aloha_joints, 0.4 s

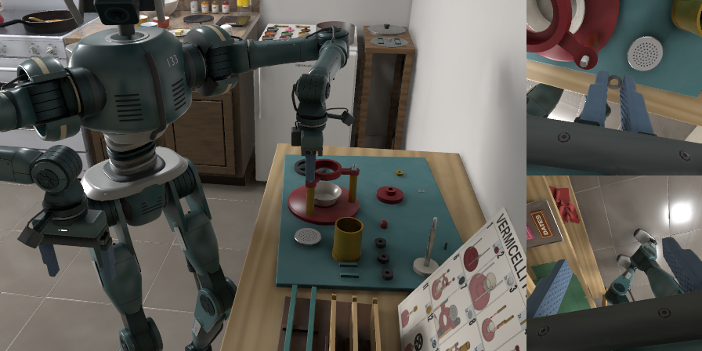R joints 107 68 -108 115 -85 86 -88, 404 -312 1013, 0 -1 -100, -72 -69 1, 96. L joints 100 58 -99 116 -86 87 -74, 411 240 1015, 1 0 -100, 75 -66 1, 15. Torso joints 431. Base. Camera 1151 -480 1608, -68 53 -50, 62 78 -1
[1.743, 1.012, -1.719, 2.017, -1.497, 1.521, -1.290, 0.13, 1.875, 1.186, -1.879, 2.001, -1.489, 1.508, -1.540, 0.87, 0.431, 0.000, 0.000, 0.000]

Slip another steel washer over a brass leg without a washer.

[1.763, 1.120, -1.711, 2.082, -1.490, 1.559, -1.232, 0.00, 1.875, 1.185, -1.879, 2.002, -1.490, 1.509, -1.539, 0.87, 0.431, 0.000, 0.000, 0.000]
